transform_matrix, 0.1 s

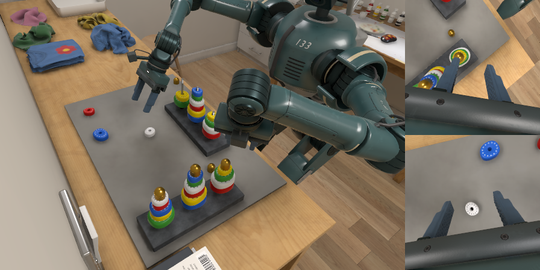R 597 -64 140, 48 14 -86, 26 -97 -1, 67. L 441 298 256, -26 -31 -91, -77 64 0, 43. Base. Camera 716 672 700, -31 -65 -69, -93 37 6
right matrix: 0.836 0.261 0.483 0.597 0.221 -0.965 0.140 -0.064 0.503 -0.010 -0.864 0.140; gripper: 0.067
left matrix: -0.583 -0.768 -0.263 0.441 -0.702 0.640 -0.311 0.298 0.408 0.003 -0.913 0.256; gripper: 0.043
base: 0.000 0.000 0.000

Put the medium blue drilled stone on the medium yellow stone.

right matrix: 0.819 0.262 0.510 0.655 0.219 -0.965 0.143 -0.073 0.530 -0.006 -0.848 0.106
left matrix: -0.583 -0.768 -0.263 0.441 -0.702 0.640 -0.312 0.298 0.408 0.003 -0.913 0.256
